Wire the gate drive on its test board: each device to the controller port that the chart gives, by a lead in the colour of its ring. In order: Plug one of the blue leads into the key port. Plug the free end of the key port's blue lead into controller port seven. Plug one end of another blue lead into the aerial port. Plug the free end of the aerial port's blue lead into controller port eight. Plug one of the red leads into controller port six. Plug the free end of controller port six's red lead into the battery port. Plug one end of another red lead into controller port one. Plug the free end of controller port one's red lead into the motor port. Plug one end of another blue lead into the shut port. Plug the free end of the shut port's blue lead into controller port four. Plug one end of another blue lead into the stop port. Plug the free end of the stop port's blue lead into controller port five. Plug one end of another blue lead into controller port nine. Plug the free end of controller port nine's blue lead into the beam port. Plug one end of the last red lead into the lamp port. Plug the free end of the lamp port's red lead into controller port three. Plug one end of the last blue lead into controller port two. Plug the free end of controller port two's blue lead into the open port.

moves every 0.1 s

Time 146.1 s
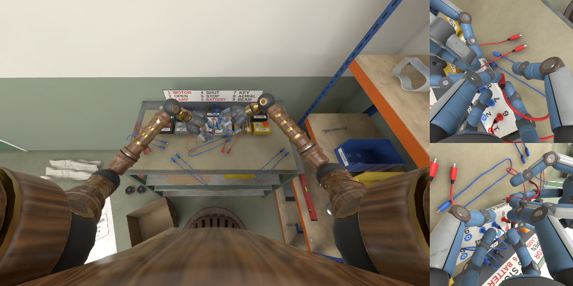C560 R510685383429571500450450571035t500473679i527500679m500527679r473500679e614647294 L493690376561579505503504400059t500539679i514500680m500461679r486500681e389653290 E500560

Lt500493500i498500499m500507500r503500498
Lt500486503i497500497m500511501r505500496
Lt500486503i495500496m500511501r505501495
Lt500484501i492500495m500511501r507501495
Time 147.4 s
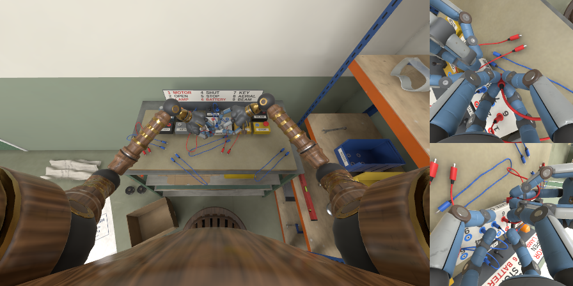C560 R510685383429571500450450571035t500473679i527500679m500527679r473500679e614648294 L493690376561579505503504400009t500514680i515499680m500486679r486500680e389653290 E500560

Lt500476485i466500476m500533477r534500476
Lt500477485m500532478
hold
Li467501477r532501477
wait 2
R500505493500501495500 L495494501499499501500
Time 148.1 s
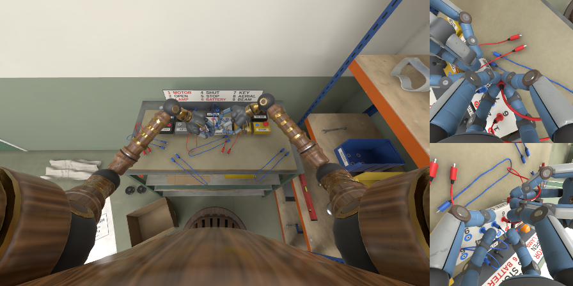C560 R510685383429571500450450571035t500473679i527500679m500527679r473500679e614647294 L493690376561579505503504400007t500513679i514499679m500487679r487500679e389653290 E500560

R500512486499502488500 L488489504498498503500
R499520478497504476500 L472488512496495506500
R498527472495506466500 L456491519493491509500
R498529471496508461500 L446494524491487512500e482474522
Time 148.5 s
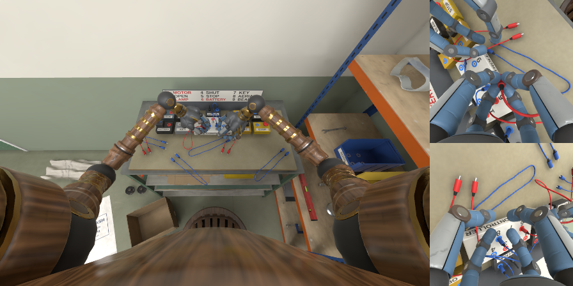C560 R511695375456590500441471576035t500473679i527500679m500527679r473500679e614644301 L481686382553585504511498401007t500513679i514499679m500487679r487500679e384648295 E500560

R498528472498509461500 L443497526491485515500e483471526
R499522477499507470500 L442497527491483517500e487470527
R500515483500504482500 L443497526491481518500e491471527
R502508490500501492500 L445496525493480519500e493471527
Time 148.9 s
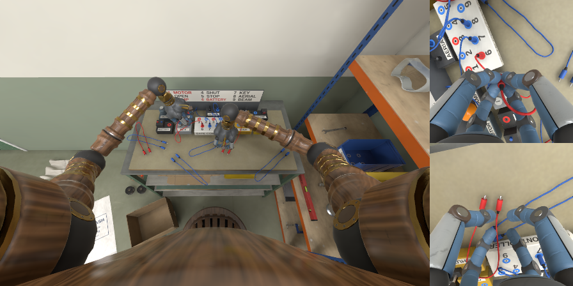C560 R513705365498600501443498582035t500473679i527500679m500527679r473500679e606639313 L456686393531595502537490408007t500513679i514499679m500487679r487500679e379636304 E500560

L446497525494480519500e495472526
L445500526496481518500e498474523
R500499499500500500500 L446506525497483517500e501479520
L455521519499486514500e505490514
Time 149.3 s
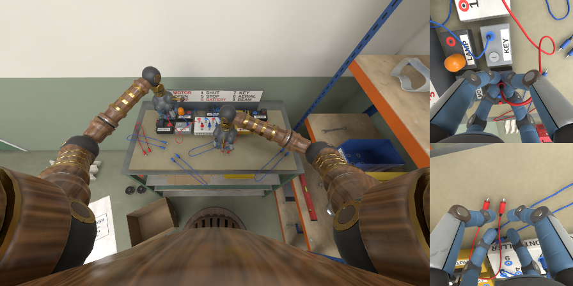C560 R513706365500600501443499582035t500473679i527500679m500527679r473500679e605639314 L430687405506600499563496423007t500513679i514499679m500487679r487500679e376625313 E500560

L468535513500490510500e508500508
L483533506500495506500
R501499499 L495523500
L501511498
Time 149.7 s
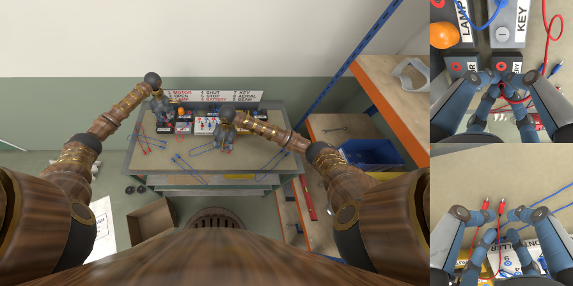C560 R513706364500600501443499582035t500473679i527500679m500527679r473500679e605639313 L420699408496600498571501429007t500513679i514499679m500487679r487500679e379626314 E500560

hold
hold
hold
L501500499
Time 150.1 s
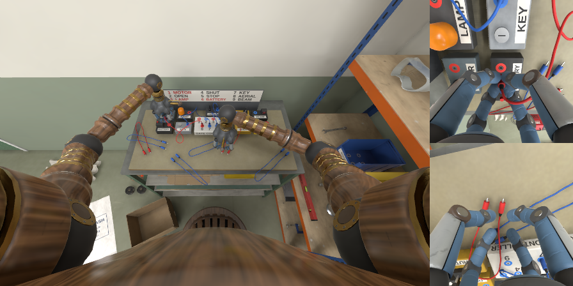C560 R513706365500600501443499582035t500473679i527500679m500527679r473500679e605639314 L420700408496600499571502429007t500513679i514499679m500487679r487500679e379627314 E500560

hold
hold
hold
L501499499
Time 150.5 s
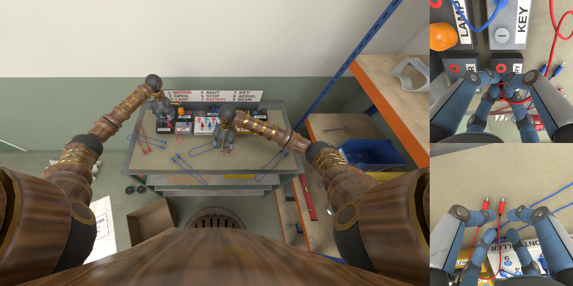C560 R513706364500600501443499582035t500473679i527500679m500527679r473500679e605639314 L421700408496600499570502429007t500513679i514499679m500487679r487500679e379627314 E500560

hold
hold
hold
hold
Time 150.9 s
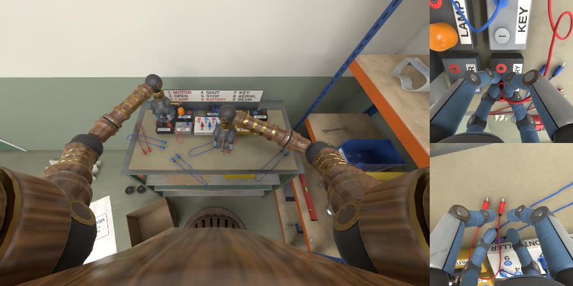C560 R513706364500600501443499582035t500473679i527500679m500527679r473500679e605639314 L421700408496600499570502429007t500513679i514499679m500487679r487500679e379627314 E500560

L500505498
L500511498
L500513498
L501511499
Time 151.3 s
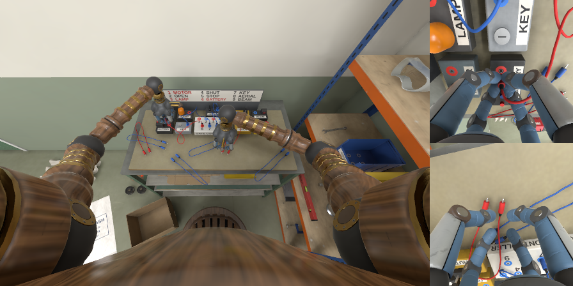C560 R513706365500600501443499582035t500473679i527500679m500527679r473500679e605639314 L420704408496600499570502429007t500513679i514499679m500487679r487500679e380628314 E500560

L501509499
L501506499
L501504498
L500503498
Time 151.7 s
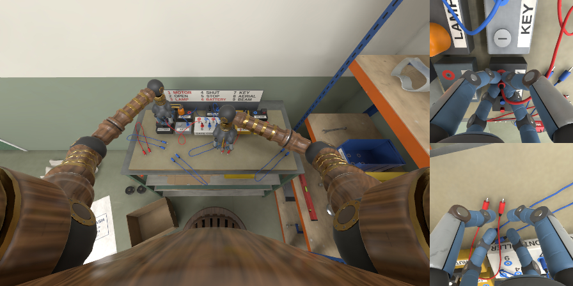C560 R513706365500600501443499582035t500473679i527500679m500527679r473500679e605639314 L420708408496600499570502429007t500513679i514499679m500487679r487500679e381629313 E500560

hold
L501502499
hold
hold
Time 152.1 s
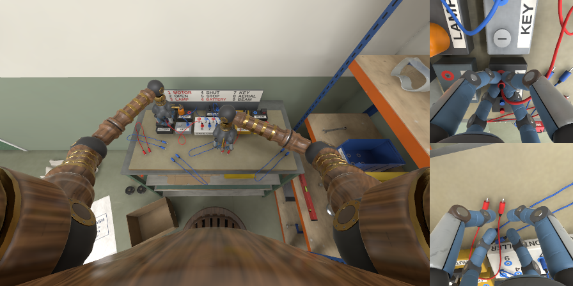C560 R513706365500600501443499582035t500473679i527500679m500527679r473500679e605639314 L420708409496600499570502429007t500513679i514499679m500487679r487500679e381630314 E500560

Lt500474482i463501472m500537472r537500472
Lt500469476i456501463m500543463r544500463
L500503499t500468476i455501462m501544462r545500462
L500506499t500468476i455501461m501545462r545500461e502498503
L501508499
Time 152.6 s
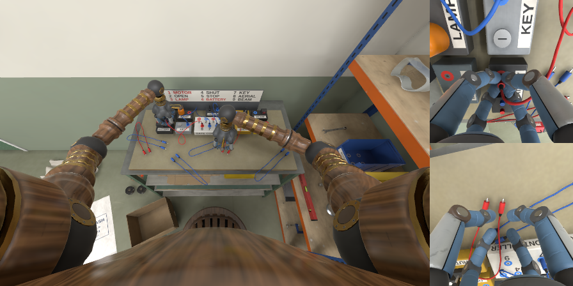C560 R513706365500600501443499582035t500473679i527500679m500527679r473500679e605639314 L420709409496600499570502429006t500513678i513499679m500487679r487500679e381629314 E500560

L500511499
L500512499
L500512499
hold
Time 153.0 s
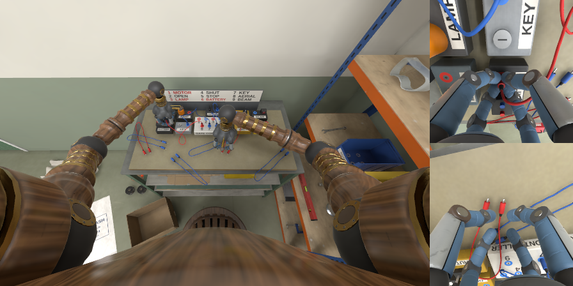C560 R513706365500600501443499582035t500473679i527500679m500527679r473500679e604639315 L420710409496600499570502429006t500513678i513499679m500487679r487500679e381630315 E500560

L500513499
hold
hold
L500506499
L501501499
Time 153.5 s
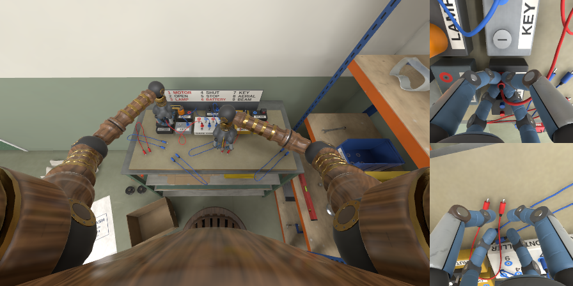C560 R513706366500600501443499582035t500473679i527500679m500527679r473500679e604639315 L420710410496600499570502429006t500513679i513499679m500487679r487500679e382630315 E500560

L501499499
L501497499
hold
hold
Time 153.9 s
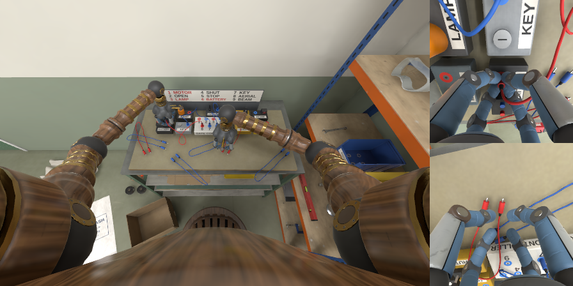C560 R513706365500600501443499582035t500473679i527500679m500527679r473500679e605639314 L421710408496600499570502429006t500513679i513499679m500487679r487500679e382630313 E500560

hold
hold
R499503495500501500500 L501498499t500483489i475500483m500525483r526500483
R498508491500504500500 L501499499t500499500i499500500m500501500r501500500
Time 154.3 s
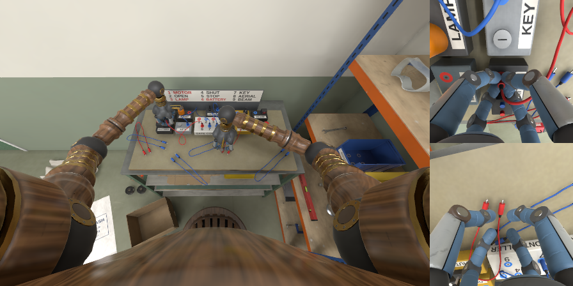C560 R512707363500600500444500583035t500473679i527500679m500527679r473500679e605639313 L420710408496600499570502429007t500513679i514499679m500486679r487500679e382630313 E500560

R496516485500509500500 Lt500501500i501500500m500499500r499500500
R495523482500512500500e493515486 Lt500501500i501500500m500499500r499500500
R496528485500510500500e493514487 Lt500501499i501500499m500499499r499500499
R498528491500506500500e494512490 L501499499t500502499i502500499m500498499r498500499
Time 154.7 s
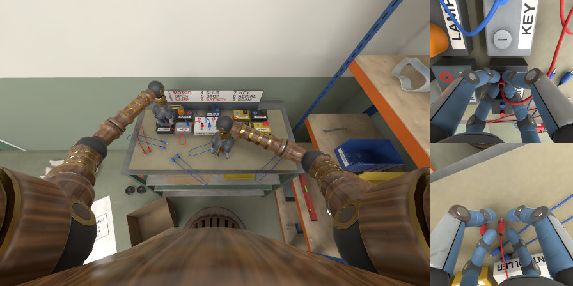C560 R511718358500600500457500590035t500473679i527500679m500527679r473500679e602645308 L420710409496600499570502429012t500516679i516499679m500484679r484500679e382630313 E500560

R499520495500503500500e495507494 L501494499t500508499i508500499m500492499r491500499
R500510498 L501485499t500514500i514501500m500484499r484500499
L501465499500501498500t500517500i517501500m500483500r481500500e492487504
L503448497501505494500t500516501i517501501m500483501r483500501e485484502
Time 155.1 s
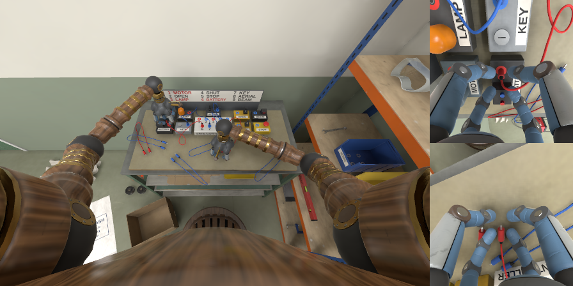C560 R510721357500600500458500591034t500473679i527500679m500527679r473500679e601647306 L421699409498600500569501428043t500532679i530500678m500469678r468500678e380628314 E500560

L509445487502516484500t500510500m500490501r490500501e477492487
L517453474503526473500i506500500
L523468461506531467500t500501500
L529482452510531465500
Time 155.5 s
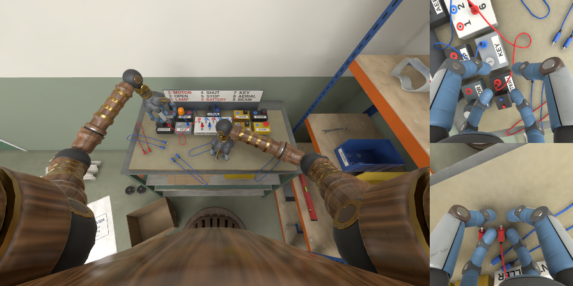C560 R510721357500600500458500591034t500473679i527500679m500527679r473500679e602647306 L430682396537593501534487407058t500539679i538500679m500462679r461500679e370630301 E500560

L533489448514528466500e503543444
L533489451515524469500e511540448
Ri501500500 L526491463511516478500
L518494476506509488500
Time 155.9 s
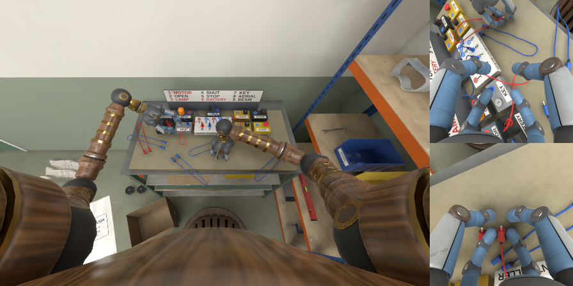C560 R510721358500600500458500591034t500473679i527500679m500527679r473500679e602647306 L443677379568573501502500400058t500539679i539500679m500462679r461500679e373647279 E500560

L510498488502504495500
L504499495500502498500
Rr499500500
hold
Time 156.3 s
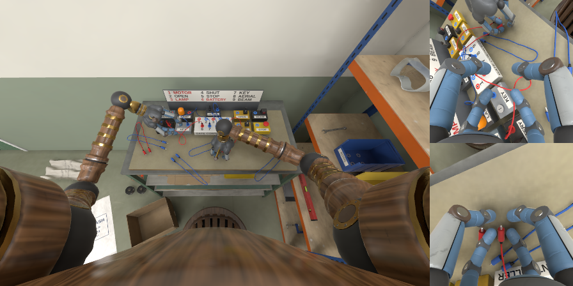C560 R510721357500600500458500591034t500473678i527500679m500526679r473500679e601647306 L444677377571571500500500400058t500539679i539500679m500462679r461500679e375649276 E500560

Rt500502500i498500500m500497500r502500500
Rt500508500i492500500m500492500r508500500
R501500499t500507500i494500500m500495500r506500500
Rt500504498i494500497m500494497r506500497
Rt500506496i490500494m500489494r511500494
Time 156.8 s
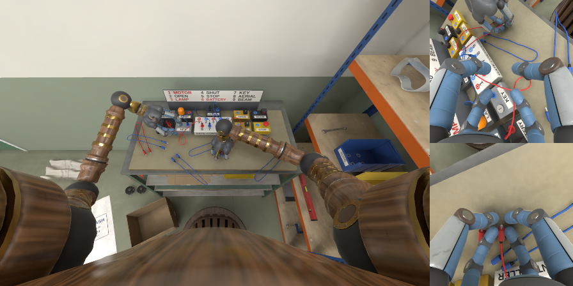C560 R510721357500600500458500591021t500480678i520500678m501521678r479500678e601647306 L444677377571571500500500400058t500539679i539500679m500462679r461500679e375649276 E500560

Rt500507496i487500493m499486493r513500493
Ri490500495m499488494
Ri495500498m497491495r509503495
hold
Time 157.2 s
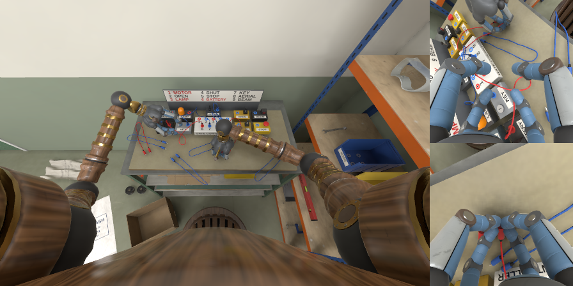C560 R510722357500600500458500591010t500486674i511500673m503515675r484496676e601647306 L444677377571571500500500400058t500539679i539500679m500462679r461500679e375649276 E500560

hold
hold
R502500499t500495502i505500503m497500500r500504500
Rt500494503i508500504m497503501r498504501
Rt500496502i505500503m497500500r500504500
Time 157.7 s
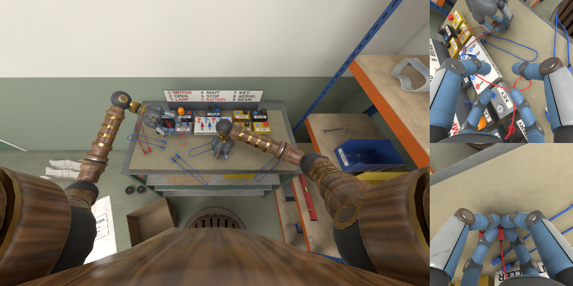C560 R511722357500600500458500591015t500482676i514500675m503517676r482497676e601647306 L444677377571571500500500400058t500539679i539500679m500462679r461500679e375649276 E500560

R501499499t500502499i497500498m497493497r507503497
Rt500506496i492500495m498489494r511502494
Rt500505497m498490495
Rt500503499i495500498m497491495
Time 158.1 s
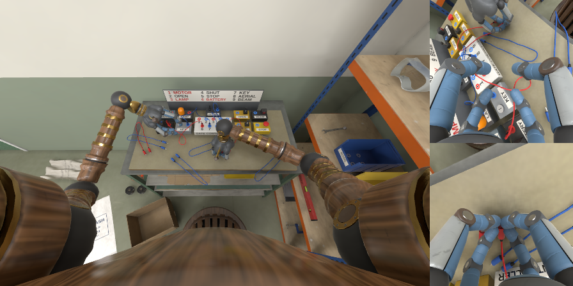C560 R511722357500600500458500591010t500486674i511500673m504515675r484496676e601647306 L444677377571571500500500400058t500539679i539500679m500462679r461500679e375649276 E500560

R501497499
R501493499m496492496
R500479499501494503500t500496502i505500502m496500500r501504500
R500459500501483507500t500494503i507500504m496502502r498504502
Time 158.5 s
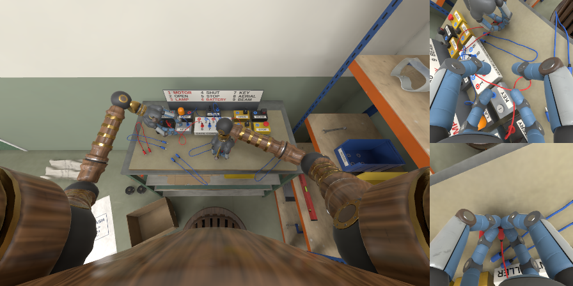C560 R510717357498600501455499589011t500485675i511500673m504515676r484496676e603646306 L444677376571571500500500400058t500539679i539500679m500462679r461500679e375649276 E500560

R495450503502471511500t500497502i504500502m496499500r501504500
R487454506504462515500t500503498i496501498m497492496r508503496e522473516 L502499499
R478464509507458517500t500506496i492501495m498489493r511502493e518476515
R472476512510458518500t500506497i492500496m500491495r509501495e510482511
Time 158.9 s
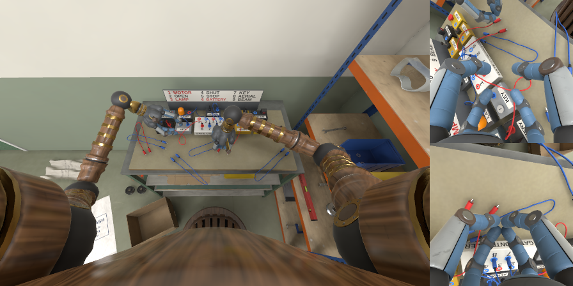C560 R504698360478598501418481555007t500485675i512500674m500512674r488499674e612636312 L444677377571571500500500400058t500539679i539500679m500462679r461500679e374649277 E500560

R469486513512460518500t500497504i505500505m500504505r495501505
R469493514514462517500
R469498514516465516500t500499503i504501504r496501504
R469499513518467516500t500502499i498500499m500498499r502500499e496499505
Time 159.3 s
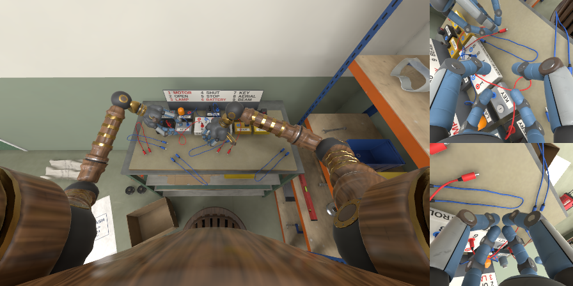C560 R489694366455589500411455497014t500483679i516500678m500516679r484500678e612633315 L444677377571571500500500400058t500539679i539500679m500462679r461500679e375649276 E500560

R469500512519469516500t500507497i490500495m500490495r510500495e496494509
R467500514520471515500t500501500i498500499m500497499r502500499e491496510
R464501516522473515500t500503499i495500498m500494498r505500498e484503508
R465501515520477513500t500499500i500501500m500499500r500500501
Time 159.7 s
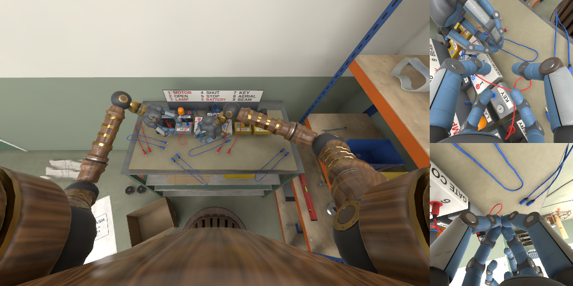C560 R474694373436577500435447446006t500486677i513500677m500512677r487500677e608631319 L444677377570571500500500400058t500539679i539500679m500462679r461500679e375649276 E500560

R473500511514485510500t500498501i503500502m500504501r497500502
R482500507509492506500t500498502m500504502
hold
hold
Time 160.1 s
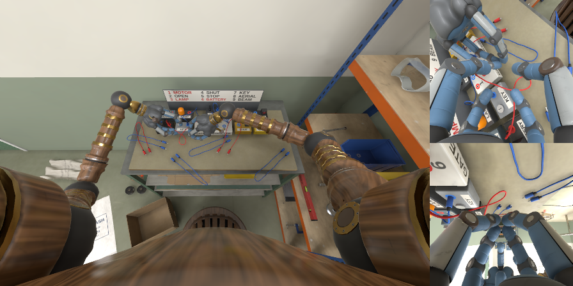C560 R465694376430571500450450429011t500484679i515500678m500515679r485500678e603633321 L444677376571571500500500400058t500539679i539500679m500462679r461500679e375649276 E500560

R501499499
hold
R502500499499501500500t500496500i505500501m500504500r496500501
R507501497496504498500t500490500i510500501m500510500r490500501
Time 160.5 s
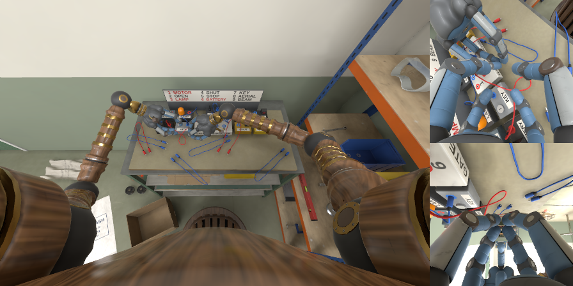C560 R465694376430571500449450430013t500484679i516500679m500516679r484500679e603633321 L444677376571571500500500400058t500539679i539500679m500462679r461500679e375649276 E500560

R513503495492509496500t500490500i511500500m500511500r489500500
R520504493486517493500t500493500m500508500
R524505492481523490500
R524505492478527488500e500502498
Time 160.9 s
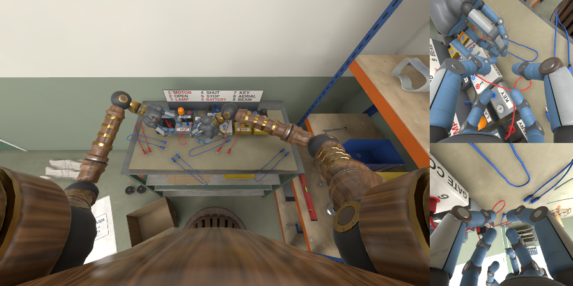C560 R473696374437578501430444455033t500474679i526500679m500526679r474500679e606633319 L444677376571571500500500400058t500539679i539500679m500462679r461500679e375649276 E500560

R522505493478530487500
R521505493479532486500
R521505494480534486500
R520505493482535485500
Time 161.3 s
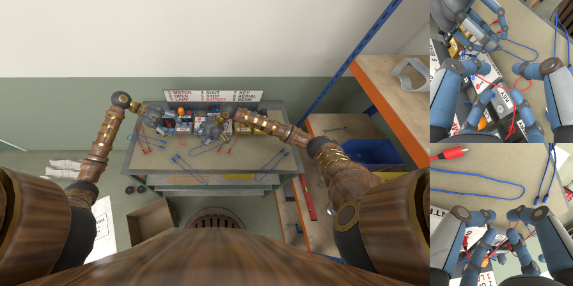C560 R483699371454589501412454511034t500473679i527500679m500527679r473500679e605635318 L444677377571571500500500400058t500539679i539500679m500462679r461500679e375649276 E500560

R521505492484537485500
R521505493486538485500e489504503
R521505493488539485500e488504503
R522506493490540485500e487506500
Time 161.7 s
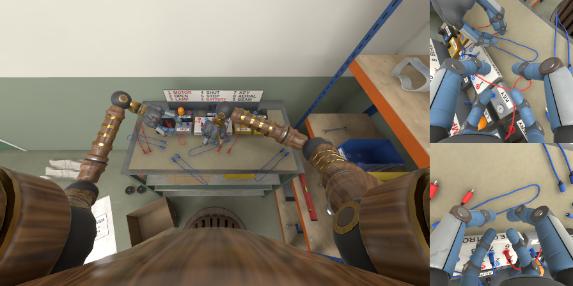C560 R492702369475597501428481567034t500473679i527500679m500527679r473500679e601637318 L444677377571571500500500400058t500539679i539500679m500462679r461500679e375649276 E500560

R523506492492540485500e487509498
R524506491495537486500e489510496
R524506492497532488500e492509494
R520505494498523491500e495507495
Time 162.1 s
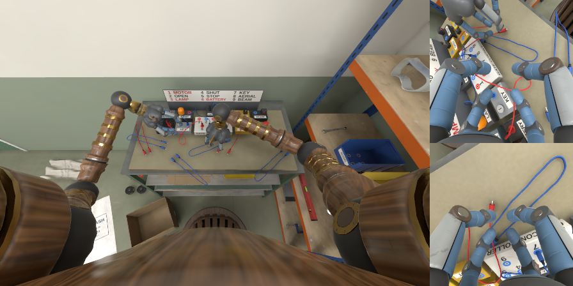C560 R503705366495600501473498596034t500473679i527500679m500527679r473500679e598642314 L444677377571571500500500400058t500539679i539500679m500462679r461500679e375649276 E500560

R515504495499514494500e497504497
R508502497500506497500
R503500498500502499500
hold
